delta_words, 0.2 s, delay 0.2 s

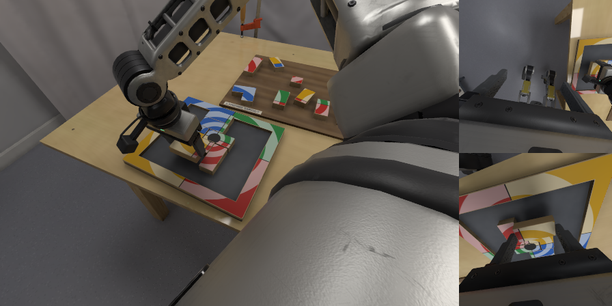R -106 363 314, 11 97 23, -89 0 45, 78. L -327 123 87, 0 100 0, 70 0 72, 110. Base. Head -46 52. Camera 1191, 0 78 62, 100 0 0

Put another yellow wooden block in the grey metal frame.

R down 6 away 1 tipaway 0 close 10 L right 0 B500500500 E501500
